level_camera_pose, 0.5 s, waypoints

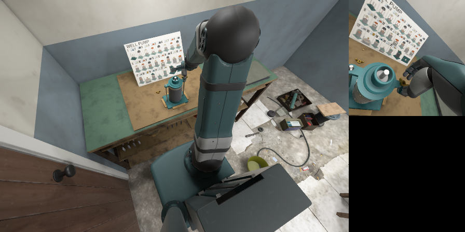R 61 579 625, 0 100 0, -6 0 100, 32, tips 15 23 125, 21 70 126, 4 70 126. Base. Head -24 60. Camera 797, 0 86 50, 100 0 0
R515645406500600500494500600032t500500500i500500500m500500500 B500500500 E500500

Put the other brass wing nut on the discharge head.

R515637406500600500494500600032i500501499
